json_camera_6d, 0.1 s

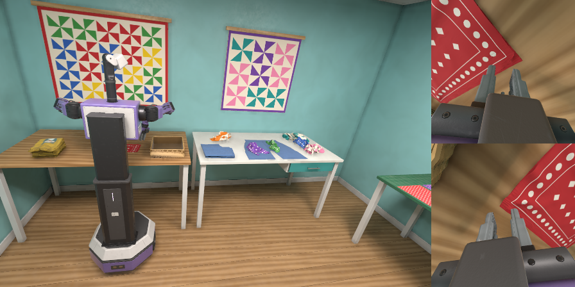R -716 -44 2016, -29 93 23, -43 9 -90, 26. L -1056 -58 1965, 14 94 31, -68 -14 72, 26. Base. Camera 881, 9 -91 -39
{"right": {"position": [-0.716, -0.044, 2.016], "rotation": [0.855, 0.356, -0.378, -0.433, 0.089, -0.897], "gripper": 0.026}, "left": {"position": [-1.056, -0.058, 1.965], "rotation": [-0.716, 0.316, -0.623, -0.684, -0.137, 0.716], "gripper": 0.026}, "base": [0.000, 0.000, 0.000]}

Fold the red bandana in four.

{"right": {"position": [-0.716, -0.047, 2.015], "rotation": [0.818, 0.361, -0.447, -0.508, 0.089, -0.857], "gripper": 0.026}, "left": {"position": [-1.036, -0.053, 1.946], "rotation": [-0.828, 0.246, -0.504, -0.553, -0.204, 0.808], "gripper": 0.026}, "base": [0.000, 0.000, 0.000]}
